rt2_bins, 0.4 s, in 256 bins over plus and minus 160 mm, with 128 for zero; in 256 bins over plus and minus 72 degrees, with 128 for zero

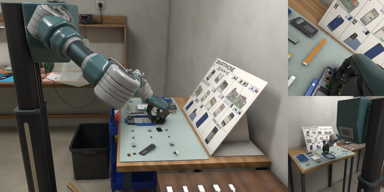R 460 -40 855, 0 5 -100, 100 2 0, 4, tips 18 33 106, 18 59 108, 6 45 64, -10 42 58, -22 41 52. Base. Camera 308 -979 1306, 9 94 -33, 100 -8 2

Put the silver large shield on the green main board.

0 128 128 128 128 128 128 235 128 125 128 128 131 128 128 128 128 128 127 128 128 128 128 128 128 128
